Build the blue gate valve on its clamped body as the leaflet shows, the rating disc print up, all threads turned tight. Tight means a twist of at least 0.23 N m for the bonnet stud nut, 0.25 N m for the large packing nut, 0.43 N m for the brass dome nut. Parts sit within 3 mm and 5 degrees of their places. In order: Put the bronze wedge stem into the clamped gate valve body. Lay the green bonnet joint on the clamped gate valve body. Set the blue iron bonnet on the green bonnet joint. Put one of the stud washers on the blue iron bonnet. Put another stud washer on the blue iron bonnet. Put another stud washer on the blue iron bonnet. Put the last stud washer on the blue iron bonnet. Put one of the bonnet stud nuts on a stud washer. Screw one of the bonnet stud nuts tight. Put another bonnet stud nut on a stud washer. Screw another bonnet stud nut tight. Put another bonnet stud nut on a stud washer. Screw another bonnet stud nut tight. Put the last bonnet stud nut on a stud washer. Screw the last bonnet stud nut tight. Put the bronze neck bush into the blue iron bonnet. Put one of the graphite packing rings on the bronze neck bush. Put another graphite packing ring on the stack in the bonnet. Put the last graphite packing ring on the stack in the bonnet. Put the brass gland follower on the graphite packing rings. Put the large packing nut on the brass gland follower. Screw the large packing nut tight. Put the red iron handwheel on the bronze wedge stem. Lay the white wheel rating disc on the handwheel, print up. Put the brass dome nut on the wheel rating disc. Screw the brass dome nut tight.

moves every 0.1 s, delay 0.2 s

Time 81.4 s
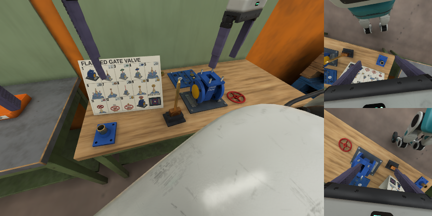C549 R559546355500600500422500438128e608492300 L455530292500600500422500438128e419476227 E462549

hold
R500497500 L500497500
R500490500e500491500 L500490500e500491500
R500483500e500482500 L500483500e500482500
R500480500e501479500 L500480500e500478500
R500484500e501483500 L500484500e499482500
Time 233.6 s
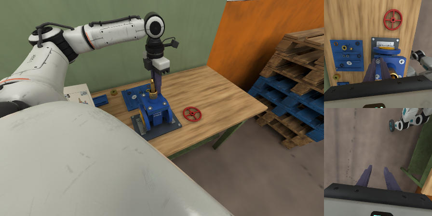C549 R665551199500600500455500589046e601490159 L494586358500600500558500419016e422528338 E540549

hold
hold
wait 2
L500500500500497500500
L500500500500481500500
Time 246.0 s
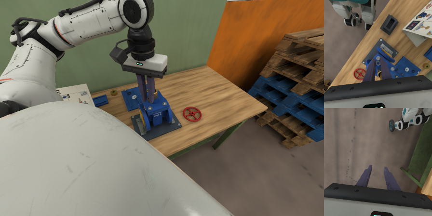C549 R665551199500600500455500589046e601490159 L487574328499600500405499532017e415525335 E540549

L500514500
L500506500
L500503500
L500503500
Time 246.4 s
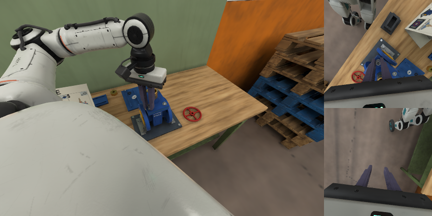C549 R665551199500600500455500589046e602490158 L487583328500600500405500531017e413528334 E540549

L500501500500500500505
L500500500
hold
hold
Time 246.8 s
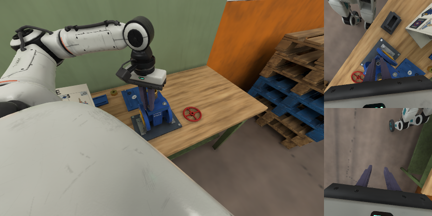C549 R665551199500600500455500589046e602490158 L487584328500600500405500531016e413528334 E540549

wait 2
L500500500500508500500
L499500501500516500500e499498499
L499500501500519500500
L499500501500518500500
L499500501500518500500
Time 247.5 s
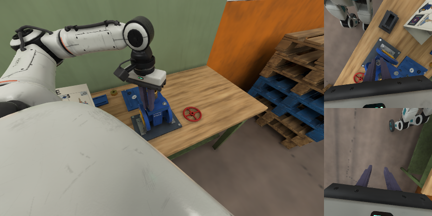C549 R665551199500600500455500589046e602490158 L487584328500600500409500542016e413528334 E540549

L499500501500517500510
L500500500500511500500
L500500500
hold
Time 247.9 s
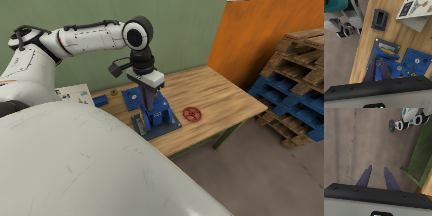C549 R665551199500600500455500589046e601490159 L486584328499600500424500565016e412528333 E540549

hold
hold
L500500501
L502500503
L504500504
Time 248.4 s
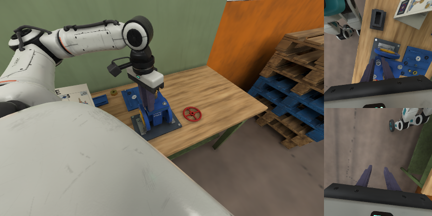C549 R665551199500600500455500589046e602490159 L486584328499600500426500567026e412528333 E540549

L504500503
hold
hold
hold
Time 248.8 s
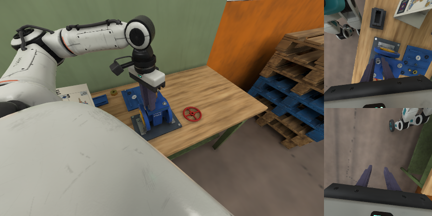C549 R665551199500600500455500589046e601490159 L487584329499600500426500567026e414528334 E540549

L500500500500481499500
L500500500500461499500
L500500500500454500500e498496499
L500500500500454500500
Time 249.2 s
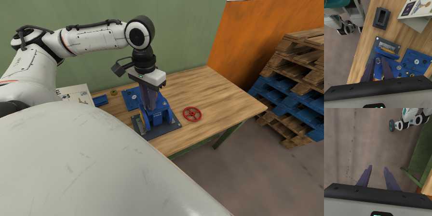C549 R665551199500600500455500589046e601490159 L488584329500600500414500552026e413528334 E540549

L500500500500454500500
L500500500500457500500
L500500500500473500500
L500500500500490500500
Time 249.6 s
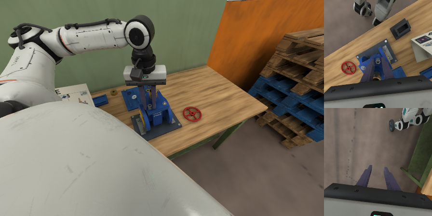C549 R665551199500600500455500589046e601490159 L487584329500600500401500485026e413527334 E540549

hold
L500500500500500500486
hold
hold
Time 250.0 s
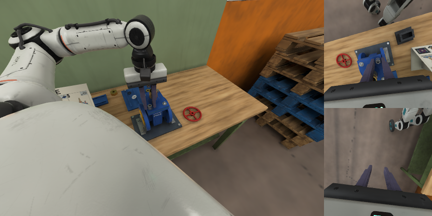C549 R665551199500600500455500589046e601490159 L487584330500600500405500469026e413527334 E540549

hold
L500500500500504500500
L500500500500522500495
L500500500500542500500
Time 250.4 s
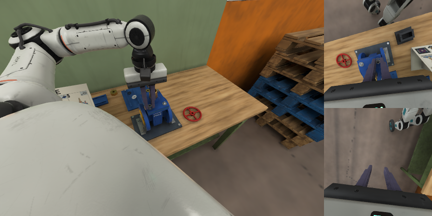C549 R665551199500600500455500589046e601490159 L487584330500600500405500470016e413527334 E540549

L500500500500551500500
L500500500500552500500e501500500
L500500500500552500500
L500500500500552500500
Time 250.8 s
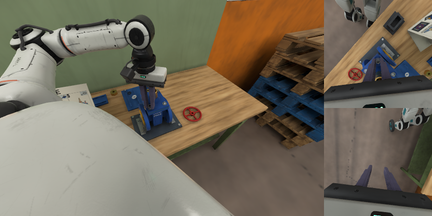C549 R665551199500600500455500589046e602490159 L487584330500600500405500530016e413528334 E540549

L500500500500552500500
L500500500500552500500e501499500
L500500500500553500500
L500500500500553500500
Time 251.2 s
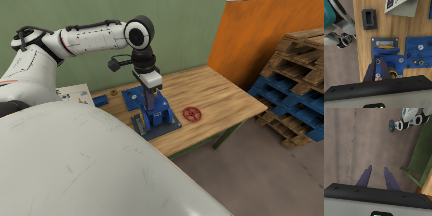C549 R665551199500600500455500589046e602490159 L487584330500600500454500589016e413528334 E540549

L500500500500552500500
L500500500500552500500e501500500
L500500500500552500500
L500500500500552500500
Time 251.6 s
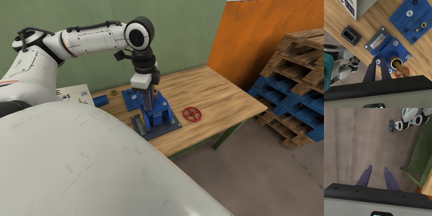C549 R665551199500600500455500589046e602490158 L487585330500600500521500598016e413529334 E540549

L500500500500553500500
L500500500500553500500e501499500
L500500500500552500500
L500500500500552500500
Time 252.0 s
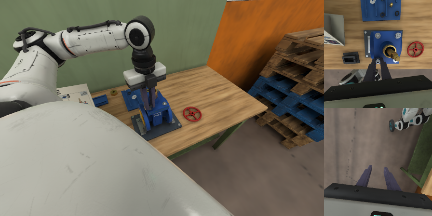C549 R665551199500600500455500589046e602490158 L487584330500600500589500545016e413529334 E540549

L500500500500553500500
L500500500500553500500e500500500
L500500500500552500500
L500500500500552500500
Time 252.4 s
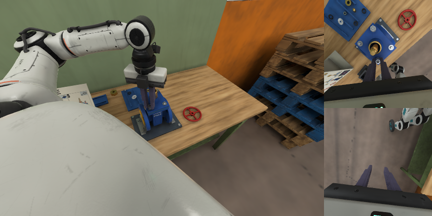C549 R665551199500600500455500589046e601490159 L487584330500600500595500469016e414530334 E540549

L500500500500552500500
L500500500500549500510e498497499
L500500500500531500500
hold
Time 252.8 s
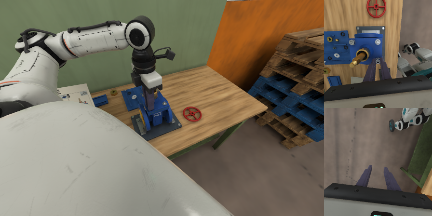C549 R665551199500600500455500589046e602490159 L487584330500600500546500411016e414530334 E540549

hold
hold
L500500500500500500500
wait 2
L500500500500478500500
L500500500500455500500
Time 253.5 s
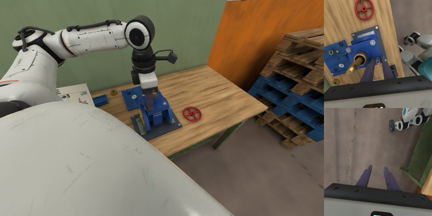C549 R665550199500600500455500589046e601490159 L487584330500600500529500404026e414529334 E540549

L500500500500447500500
L500500500500447500500
L500500500500446500500
L500500500500446500500
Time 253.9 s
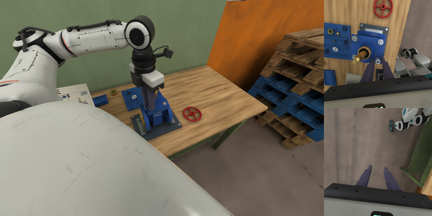C549 R665550199500600500455500589046e601490159 L487584330500600500573500432026e414529334 E540549

L500500500500446500500
L500500500500447500500e498496499
L500500500500447500500
L500500500500446500500
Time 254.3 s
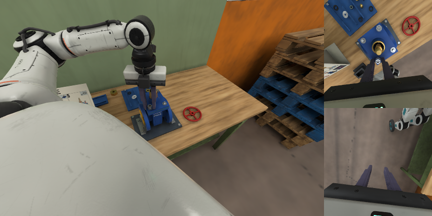C549 R665550199500600500455500589046e601490159 L487584330500600500600500506026e413529334 E540549

L500501500500446501500
L500500500500447501500
L500500500500447500500
L500500500500446500500e499496499
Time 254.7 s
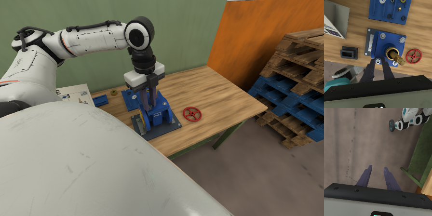C549 R665551199500600500455500589046e602490159 L488585330500600500565500576026e413529334 E540549

L500500500500446500500
L500500500500447500500
L500500500500447500500
L500500500500446500500
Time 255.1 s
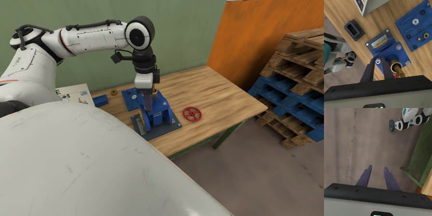C549 R665551199500600500455500589046e602490159 L488584330500600500490500600026e413528334 E540549

L500500500500446500500
L500500500500447500500
L500500500500447500500e498495499
L500500500500447500500
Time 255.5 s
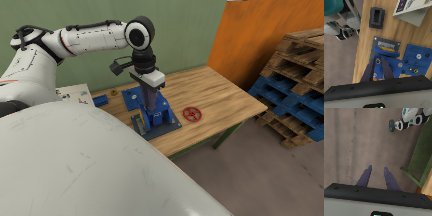C549 R665551199500600500455500589046e601490159 L488584330500600500421500562026e413528334 E540549

L500500500500446500500
L500500500500446500500
L500500500500447500500
L500500500500451500500
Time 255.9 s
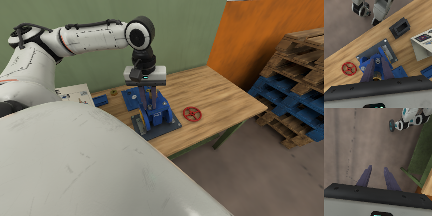C549 R665551199500600500455500589046e601490159 L487584330500600500401500486026e413527334 E540549

L500500500500469499500
L500500500500488499500
L500500499500498500500
L500500499500501500486
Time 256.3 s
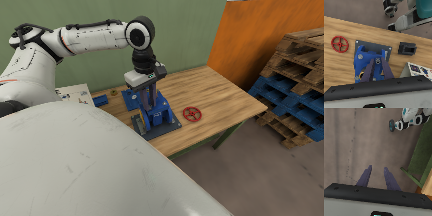C549 R665551199500600500455500589046e601490159 L487584330500600500430500428026e413527334 E540549

L500500500500501500500
hold
hold
L500500500500504500500
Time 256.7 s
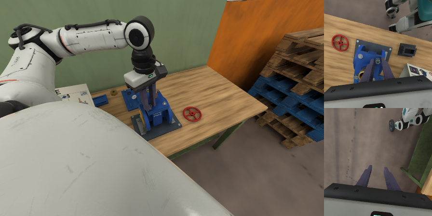C549 R665551199500600500455500589046e601490159 L487584329500600500431500427018e413527334 E540549

L500500500500522500500
L500500500500542500495
L500500500500552500500e501499500
L500500500500553500500
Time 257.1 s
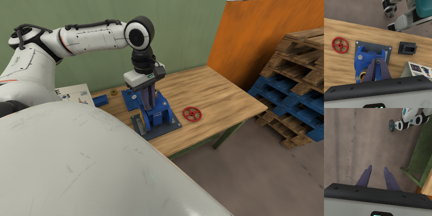C549 R665551199500600500455500589046e602490159 L488584330500600500422500437016e413527334 E540549

L500500500500553500500
L500500500500554500500
L500500500500554500500
L500500500500553500500e502499500
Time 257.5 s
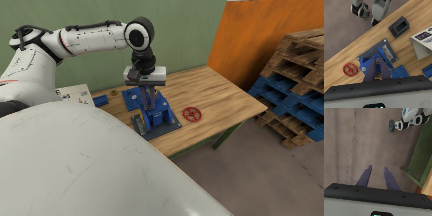C549 R665551199500600500455500589046e602490158 L487585329500600500401500511016e413528334 E540549

L500500500500553500500
L500500500500554500500
L500500500500554500500
L500500500500553500500e500499500
